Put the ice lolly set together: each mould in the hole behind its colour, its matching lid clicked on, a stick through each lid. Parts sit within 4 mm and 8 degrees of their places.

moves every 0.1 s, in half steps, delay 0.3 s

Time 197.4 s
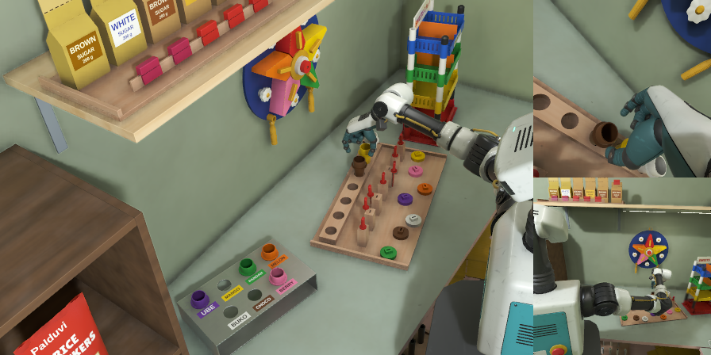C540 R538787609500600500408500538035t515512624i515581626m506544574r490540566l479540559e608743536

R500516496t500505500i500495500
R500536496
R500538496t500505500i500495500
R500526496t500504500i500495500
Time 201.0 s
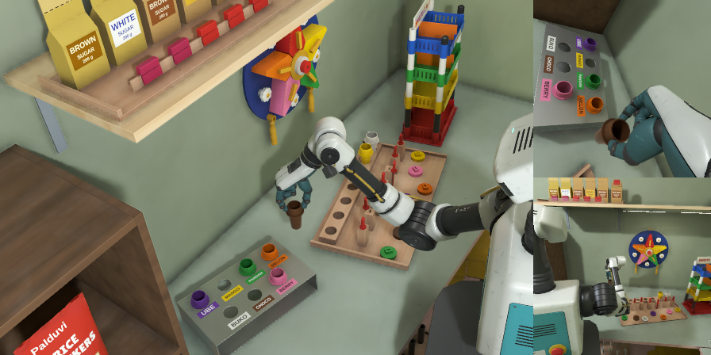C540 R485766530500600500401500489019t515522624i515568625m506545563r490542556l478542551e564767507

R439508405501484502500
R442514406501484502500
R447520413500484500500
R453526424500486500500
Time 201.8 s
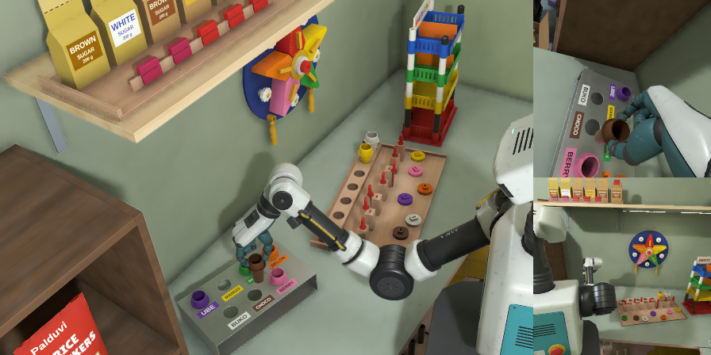C540 R461773492501600500406500466019t515522624i515568625m506545563r490542556l478542551e541765471

hold
hold
R501520497
R500546496
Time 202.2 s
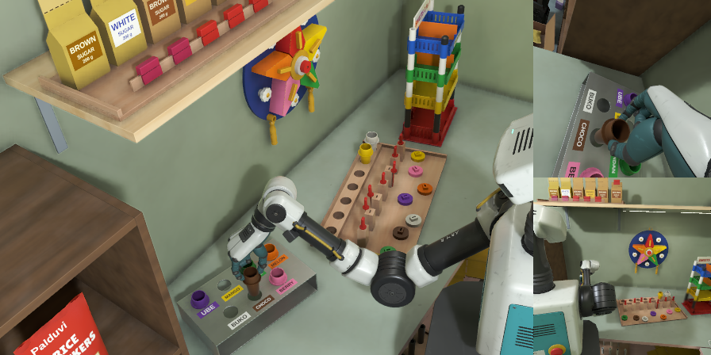C540 R458778488500600500407500462019t515522624i515568625m506545563r490542556l478542551e540765466

R502560495
R501554497
R501540497
R501524497
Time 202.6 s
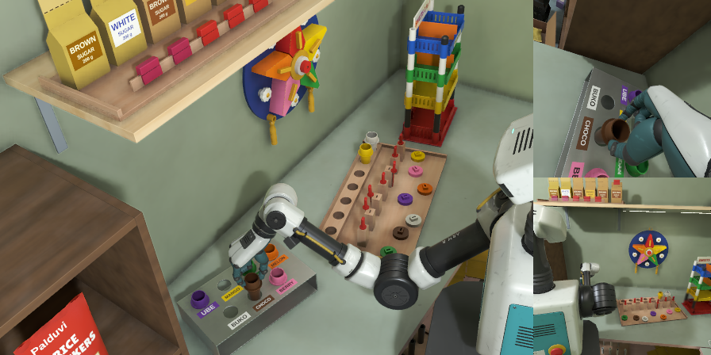C540 R458784488500600500408500462019t515522624i515568625m506545563r490542556l478542551e542767466

R501508497
hold
hold
R501500497t500507499i501493499
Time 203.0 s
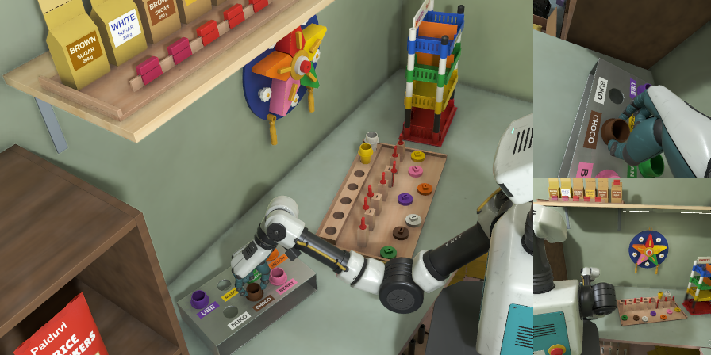C540 R458793488500600500407500462019t515522624i515568625m506545563r490542556l478542551e545770465

Rt500501500i500499500
Rt500498500i500502500
R501490497t500496500i500504500
R501470497t500490500i500512500m500499503r500499502l500499501
R506448504500502500500t500490500m500500506r501497503l501497503
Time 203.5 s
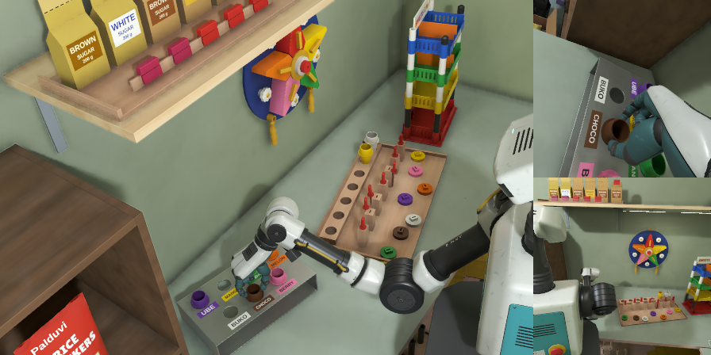C540 R458793488500600500407500462020t515522624i515569626m506545563r490542556l478542551e545770465

R526452535500508500500t500495500m500500506r500498506l500498504
R547466570500516500500i500502500m500500506r500499504l501499506
R561482588499520498500m500499505r500500503
R562484592500522500500m500499504r500500502l501500504
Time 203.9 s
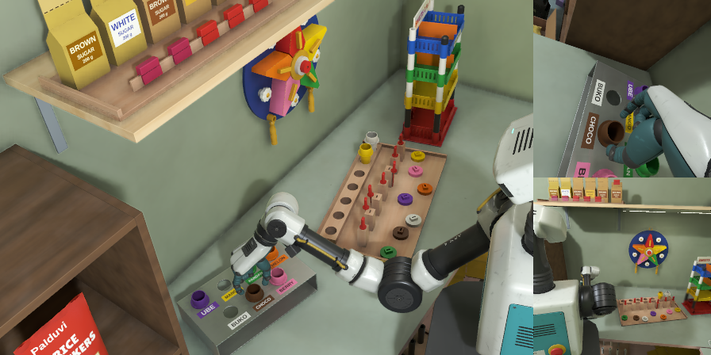C540 R459788489500600500407500463034t515513624i514580626m506544566r490541558l478541552e544769466

R560488593500522500500r500500502
R559490591500520500500r500500502
R561492588500520500500r500500502
R561492590502520499500r500500502
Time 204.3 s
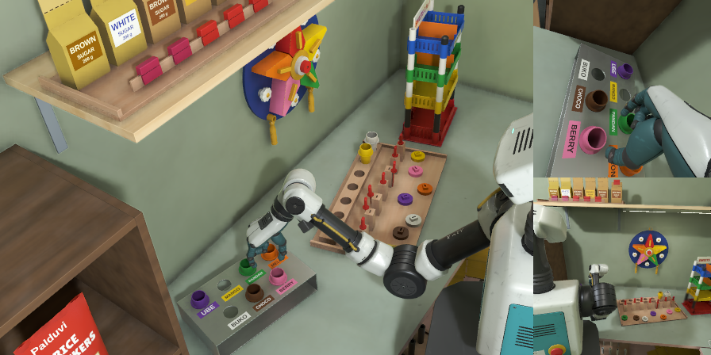C540 R470783506500600500403500475035t515512624i514582626m506543573r490540563l479540558e551773479

R562492592502520499500
R559494591500522500500
R559494591500522500500
R561494590500520500500
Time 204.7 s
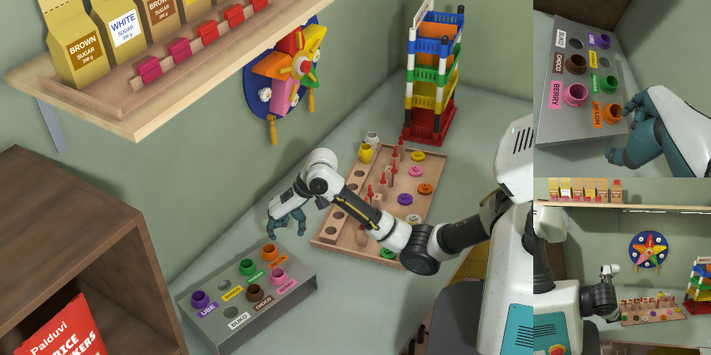C540 R482782526500600500400500490035t515512624i514582626m506543574r490540565l479540559e564775497

R562494592500520500500
R559494591500520500500
R559496591500522500500
R561496590502522499500
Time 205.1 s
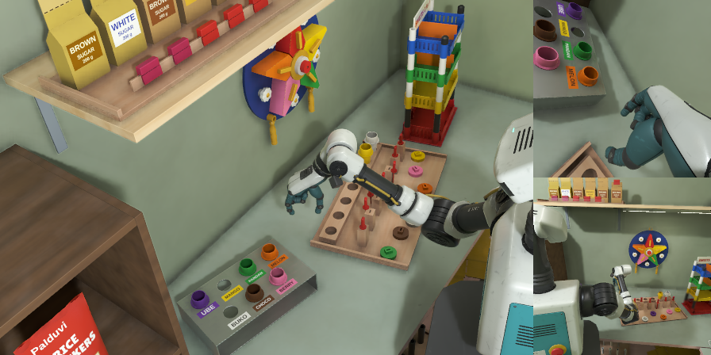C540 R495781546500600500400501506035t515512624i514582626m506543574r490540566l479540559e581770514

R562496592503520501500
R561496590501520502500
R561496590500522500500
R559498591502522499500
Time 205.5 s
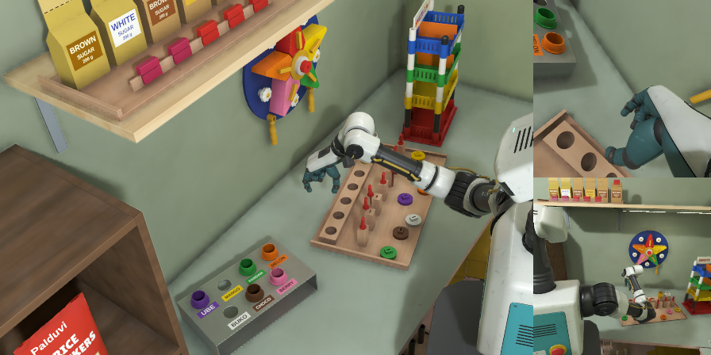C540 R508781566501600499402501521035t515512624i514582626m506543574r490540566l479540559e597760526

R559498591502520499500
R559500591500520500500
R559500591501520502500
R559502591503522501500
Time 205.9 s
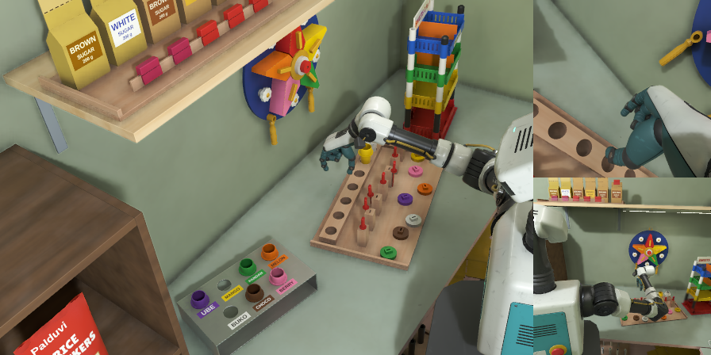C540 R521781586500600499407500536035t515512624i514582626m506543574r490540566l479540559e608749533

R558504587502520499500
R553508581502518499500
R547514568502518499500
R537518553502514499500
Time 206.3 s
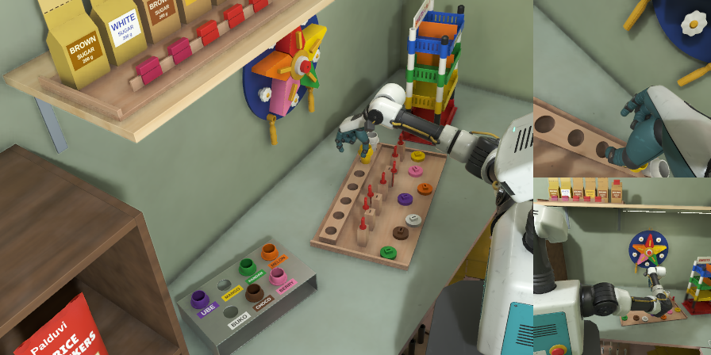C540 R534782606499600499413500550035t515512624i514582626m506543574r490540566l479540559e608744536

R521512528502508499500
hold
hold
hold
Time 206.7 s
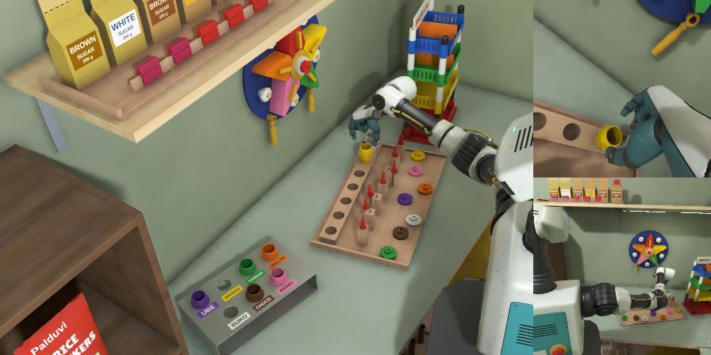C540 R544786622499600500420500560035t515512624i514582626m506543574r490540566l479540559e600742537

hold
hold
R502496493
hold
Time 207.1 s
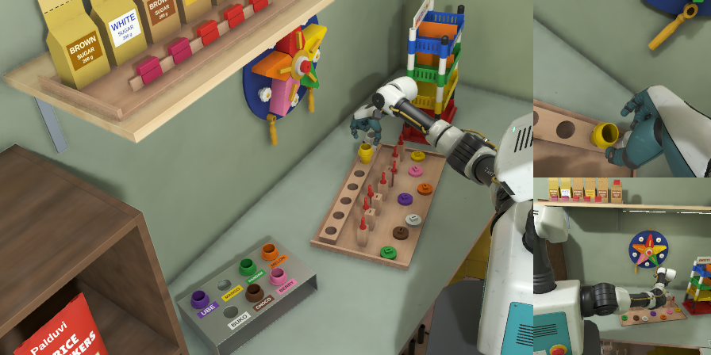C540 R544786624500600500421500561035t515512624i514582626m506543574r490540566l479540559e598742537

hold
hold
R500514496t500505500i501495500
R501534497
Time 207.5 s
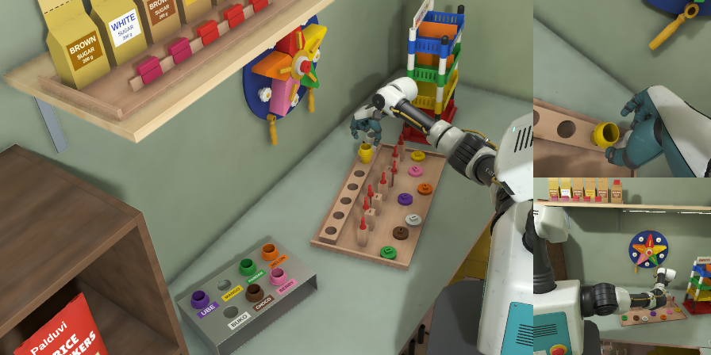C540 R544787623500600500421500561035t515512624i514582626m506543574r490540566l479540559e599742537

R500540496i500495500
R500528496t500504500i500494500
R502512495t500504500i500494500
R502500495t500504500i500493500
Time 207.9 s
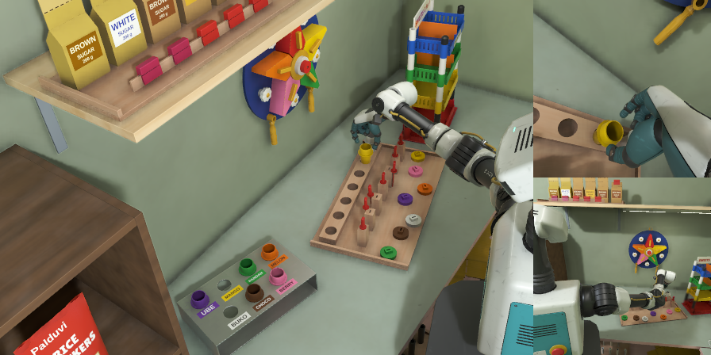C540 R544792624500600500421500561029t515516624i515577626m506543574r490540566l479540559e597743536

Rt500504500i500493500
Rt500504500i500493500
Ri500495499
Rt500508498i501491497m500500498r500501498l500500499
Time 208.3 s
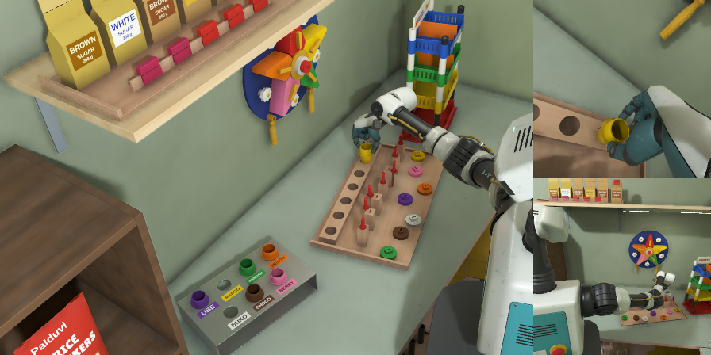C540 R544795624500600500421500561022t515520625i515571626m506543574r490540566l479540559e596744536

Rt501513497i502487496m500500497r500500497l500500497
R502492495t501514497m500500497r500500497
R502470495t501515497i501487497m500500497r500500497
R502444495i501487497m500500497r500500497l501501498
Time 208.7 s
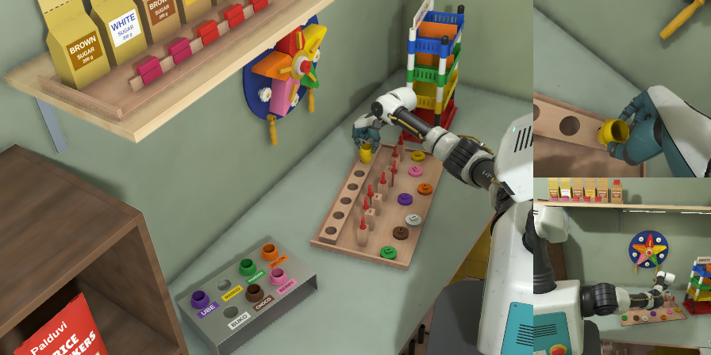C540 R544795624500600500421500561020t515520624i515568625m506543573r490540565l479540559e596744536

R502426495m500500497l501501498
R498418490m500500497r500500497l501501498
R477424468500496500500m500500497l500500498
R457436441499492498500
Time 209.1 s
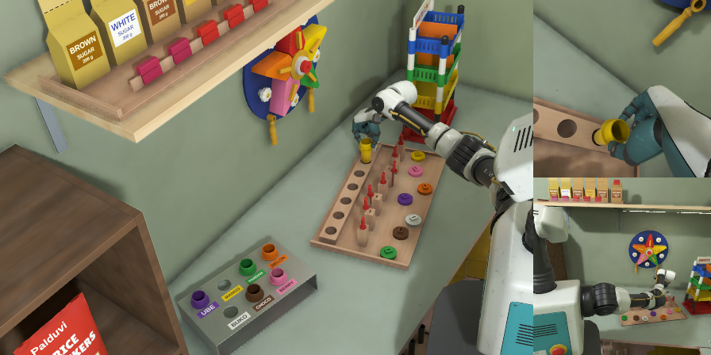C540 R544788624500600500421500561019t515522624i515568626m507543569r490540561l479540555e598743536

R441452422498490501500m500500497r500501498l500500498
R435466415498490501500
R431476412500490500500
R429480413500490500500m500501499r500501499l500501499
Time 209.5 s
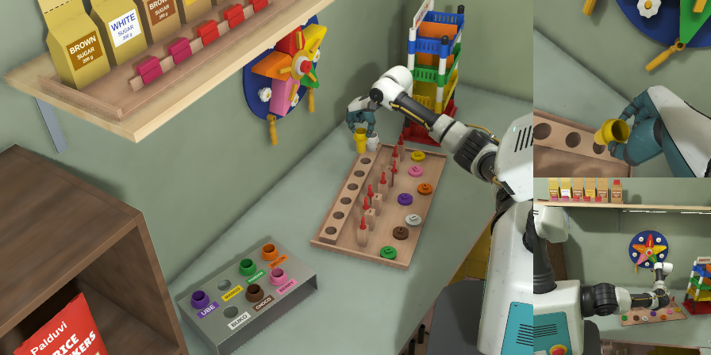C540 R538774616500600500419500558019t515522624i515568626m507543565r490540558l479540553e602740538

R429482413498490501500
R427482412498490501500
R430486415500490500500m500501500r499501499
R429488413500490500500
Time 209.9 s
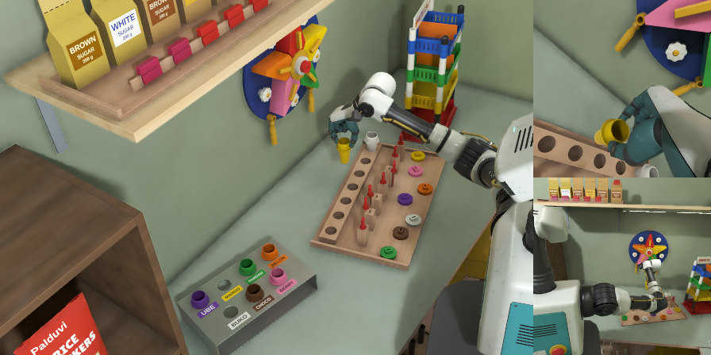C540 R523769598500600500415500552019t515522624i515568626m507544563r490541557l478541551e602745536

R429488413500490500500
R429488411500490500500
R429490413500490500500
R431492412500490500500
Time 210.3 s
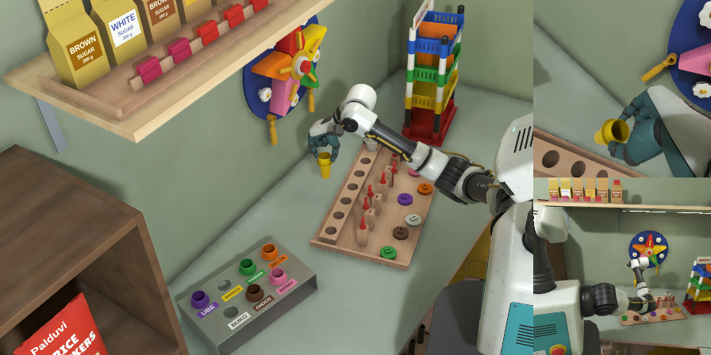C540 R508767580500600500411500546020t515522624i515568626m507545563r490542556l478542551e590754530

R431494412500490500500
R431494412500490500500
R429494413500490500500
R429496413500490500500
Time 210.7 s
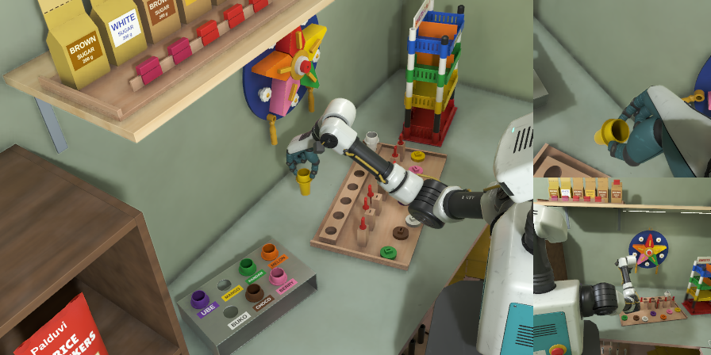C540 R493766562500600500408500539020t515522624i515568626m507545563r490542556l478542551e572761519

R429498411500490500500
R429500413500490500500
R429500413500490500500
R431502412500490500500
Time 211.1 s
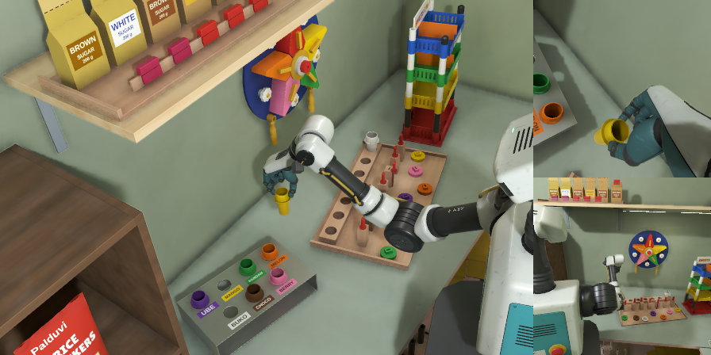C540 R477766544500600500405500533020t515522624i515568626m507545563r490542556l478542551e555764503

R431504412501490502500
R429508413501490502500
R432510414500490500500
R432514414500490500500
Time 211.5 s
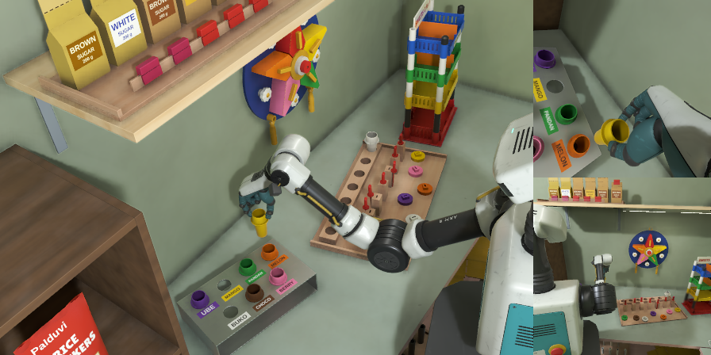C540 R462767525501600500403501525020t515522624i515568626m507545563r490542556l478542551e542761487

R439518422501492502500
R445524431501492502500
R460530449500494500500
R473534463500494500500
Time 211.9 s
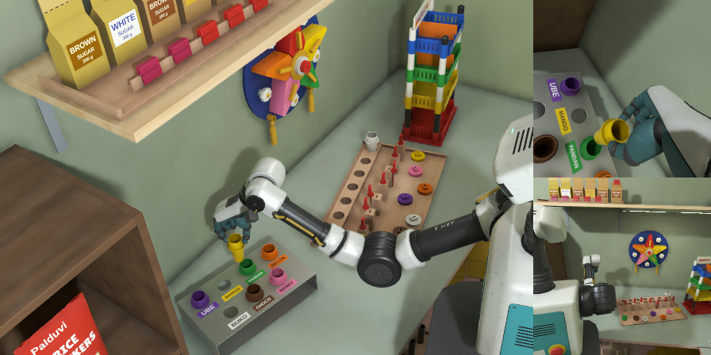C540 R447770508501600500402501518020t515522624i515568626m507545563r490542556l478542551e534757474

R487522481
R497506491
hold
hold
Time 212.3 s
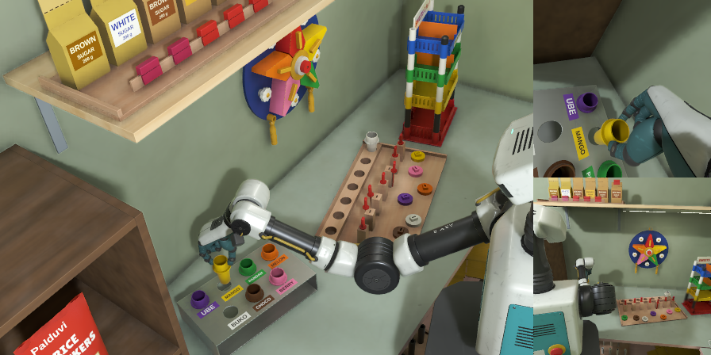C540 R439777498501600500401501514020t515522624i515568626m507545563r490542556l478542551e531754467

hold
hold
R500496500
R501498502
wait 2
